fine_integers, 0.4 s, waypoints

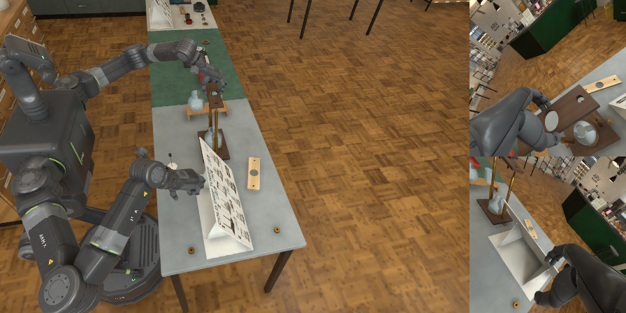R 423 -220 328, 0 1 -100, 91 42 0, 62, tips 15 8 124, 24 85 125, 6 85 125, -10 40 66, -22 39 59. L 572 273 357, 0 0 -100, -100 -5 0, 52, tips 16 -12 124, 23 -79 125, 5 -79 125, -10 -43 56, -22 -42 51. Base. Camera 449 -740 1101, 16 64 -76, 98 -17 6
42303,-21962,32786,-16856,-26464,-58,6200,1502,827,12440,2419,8530,12496,614,8524,12499,-977,4036,6570,-2155,3946,5918,57154,27296,35741,-22780,21625,40,5168,1564,-1216,12429,2304,-7898,12546,542,-7871,12542,-993,-4307,5580,-2169,-4179,5059,0,0,0

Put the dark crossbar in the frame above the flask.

42305,-21960,32788,-16863,-26470,-79,6217,1507,833,12442,2415,8449,12543,611,8539,12501,-981,4020,6539,-2124,3935,5862,57238,27264,34622,-22631,21809,-28,3711,1785,-4908,11484,2166,-6023,12219,526,-5925,11995,-1005,-4332,5563,-2130,-4180,5056,7,0,-3
